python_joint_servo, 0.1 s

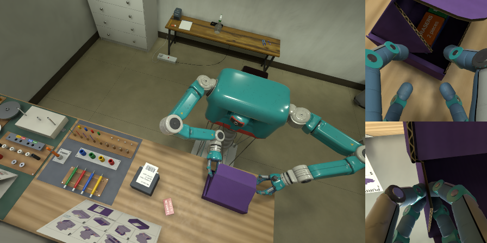R joints 89 35 -103 131 -2 -99 77, 465 -59 117, 96 20 -22, 3 66 75, 2, tips 0 -7 123, 8 0 123, 0 8 123, -8 0 122. L joints 75 84 -76 130 -97 29 -41, 439 181 122, 39 -63 -67, -42 -77 48, 53, tips 0 34 124, 34 0 124, 0 -32 124, -33 0 123. Torso joints 361. Base. Camera 793 -191 1077, -51 -11 -85, -34 94 8
right.servo_j([1.561, 0.608, -1.801, 2.292, -0.037, -1.737, 1.349])
right.gripper.move(0.002)
right.move_thumb(0.000, -0.007, 0.123)
right.move_index(0.008, 0.000, 0.123)
right.move_middle(0.000, 0.008, 0.123)
right.move_ring(-0.008, 0.000, 0.122)
left.servo_j([1.306, 1.463, -1.334, 2.272, -1.684, 0.513, -0.713])
left.gripper.move(0.053)
left.move_thumb(0.000, 0.034, 0.124)
left.move_index(0.034, 0.000, 0.124)
left.move_middle(0.000, -0.032, 0.124)
left.move_ring(-0.033, 0.000, 0.123)
torso.move(0.361)
base.move(0.000, 0.000, 0.000)

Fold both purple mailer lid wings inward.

right.servo_j([1.560, 0.609, -1.800, 2.288, -0.028, -1.728, 1.348])
right.gripper.move(0.000)
right.move_thumb(0.000, 0.010, 0.113)
right.move_index(-0.014, -0.001, 0.108)
right.move_middle(0.001, -0.015, 0.107)
right.move_ring(0.014, -0.001, 0.107)
left.servo_j([1.381, 1.544, -1.294, 2.278, -1.498, 0.638, -0.721])
left.gripper.move(0.078)
left.move_thumb(0.000, 0.046, 0.123)
left.move_index(0.048, 0.000, 0.123)
left.move_middle(0.000, -0.045, 0.123)
left.move_ring(-0.046, 0.000, 0.123)
